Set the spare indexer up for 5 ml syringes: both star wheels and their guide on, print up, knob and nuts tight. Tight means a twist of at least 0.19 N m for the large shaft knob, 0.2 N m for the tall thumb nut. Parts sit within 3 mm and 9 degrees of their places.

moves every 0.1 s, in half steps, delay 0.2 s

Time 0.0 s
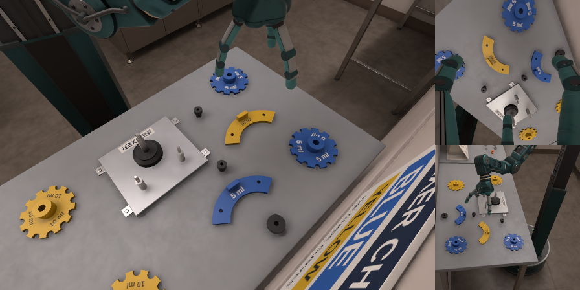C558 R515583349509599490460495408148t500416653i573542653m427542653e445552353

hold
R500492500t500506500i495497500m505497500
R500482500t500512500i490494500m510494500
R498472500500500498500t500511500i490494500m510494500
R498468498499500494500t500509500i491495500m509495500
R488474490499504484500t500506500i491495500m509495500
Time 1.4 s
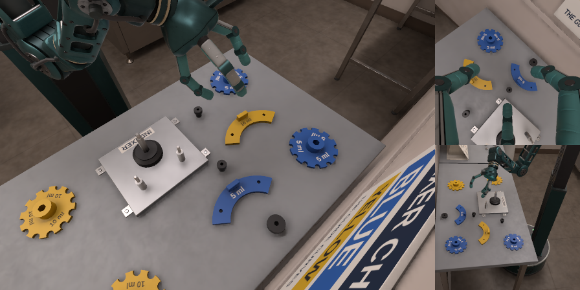C558 R497579331560576477448516416086t500443653i542524653m458524653e411576353

R418568420496530476500t500510500i495497500m505497500
R427568426500528488500t500512500
R439566436501524496500t500504499i494496498m506496498
R457552455502518500500t500514496i480488493m520488493
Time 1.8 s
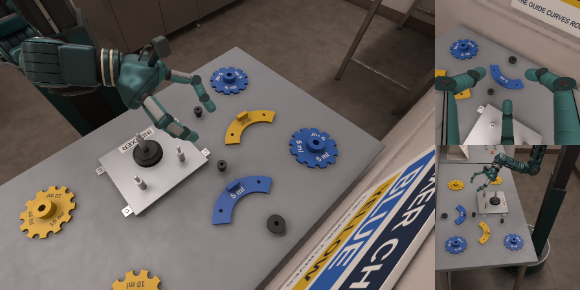C558 R482590316571560463439526425069t500453653i535520653m465520653e384582366

R475532476500512500500t500502500i499499500m501499500
R488516492t500511498i492495498m508495498
Rt500497502i510506503m490506503
hold
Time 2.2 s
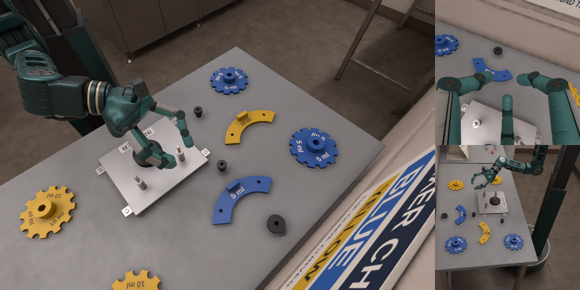C558 R472601306567558454430528434045t500464651i525514651m475514651e380582371

hold
hold
B498500496
B491500487
